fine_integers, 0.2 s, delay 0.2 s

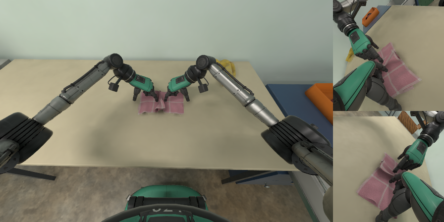R 548 -46 795, 5 -3 -100, 3 100 -3, 68, tips 15 -12 123, 15 98 126, 7 43 74, -10 40 66, -21 39 60. L 548 99 796, 5 4 -100, 1 100 4, 68, tips 15 12 123, 16 -98 126, 6 -44 74, -10 -40 66, -22 -40 59. Base. Head 0 45. Camera 147 0 1254, 59 0 -81, 0 -100 0
54752,-4591,79541,395,30912,-482,6809,1473,-1229,12292,1541,9831,12561,653,4329,7409,-998,4030,6648,-2136,3922,5964,54780,9941,79583,149,30958,576,6801,1494,1209,12304,1551,-9816,12552,602,-4369,7442,-958,-3997,6575,-2165,-3956,5939,0,0,0,13,7862

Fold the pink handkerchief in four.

54774,-3987,79053,359,30957,-717,6673,1478,-1234,12327,1638,9613,12594,655,4324,7405,-1000,4034,6664,-2078,3932,5883,54781,9714,79189,159,30988,851,6445,1500,1215,12309,1598,-9117,12686,600,-4370,7453,-961,-3989,6572,-2153,-3957,5949,-11,-7,0,18,7861
